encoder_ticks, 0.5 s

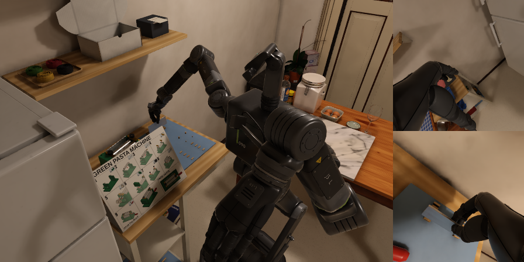R joints 57 121 -110 94 65 -25 78, 54 -732 94, -3 14 -99, 20 -97 -14, 0, tips 15 40 124, 23 54 126, 6 54 126, -9 41 57, -21 40 52. L joints 114 36 -48 63 63 -113 17, 513 323 622, 0 0 -100, -100 0 0, 96, tips 15 12 123, 21 -106 124, 4 -106 125, -13 -107 122, -28 -104 102. Torso joints 362. Base. Camera 746 514 1090, -50 -62 -61, -77 63 -2
2692,3430,799,3122,2788,1758,2930,0,15,40,124,23,54,126,6,54,126,-9,41,57,-21,40,52,3340,2459,1498,2764,2764,758,2241,96,15,12,123,21,-106,124,4,-106,125,-13,-107,122,-28,-104,102,362,0,0,2048

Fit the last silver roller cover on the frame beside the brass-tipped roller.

2688,3458,831,3170,2782,1734,2942,0,16,56,118,22,46,122,5,45,121,-10,42,57,-21,41,51,3340,2459,1498,2764,2764,758,2240,96,15,12,123,21,-106,124,4,-106,125,-13,-107,122,-28,-104,102,362,0,0,2048
